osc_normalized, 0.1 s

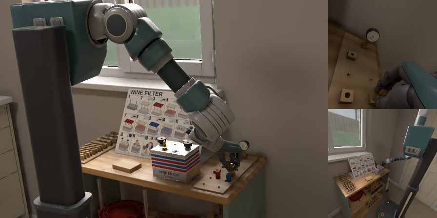R 459 -343 43, 15 -10 -98, 80 -57 18, 3, tips 15 38 124, 24 55 125, 6 58 126, -10 40 61, -21 39 55. Base. Camera -971 -699 701, 89 38 -27, 37 -93 -7

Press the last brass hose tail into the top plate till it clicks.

[0.002, 0.000, 0.044, 0.000, 0.000, 0.000, 1.00, 0.006, 0.012, -0.006, 0.000, 0.000, 0.000, 0.001, -0.007, -0.004, 0.000, 0.000, 0.000, 0.000, 0.007, -0.008, 0.000, 0.000, 0.000]
